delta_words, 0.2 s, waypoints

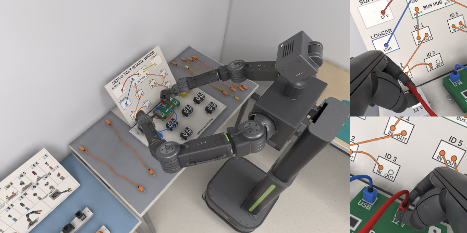R -90 1222 909, -25 93 -28, -75 0 66, 2, tips 14 27 104, 13 47 105, 6 38 53, -9 36 47, -18 35 42. L -169 1158 760, 27 89 37, 75 5 -66, 2, tips 14 -28 104, 14 -48 106, 5 -38 53, -9 -36 47, -18 -35 43. Base. Camera 2067, -1 84 55, 100 2 0

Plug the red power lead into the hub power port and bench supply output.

R right 1 down 3 tipaway 0 close 2t502523490i505478489r500500500l500500500 L right 0 close 2t502480492i504519492m500500500r500501500l500500500 B500500500
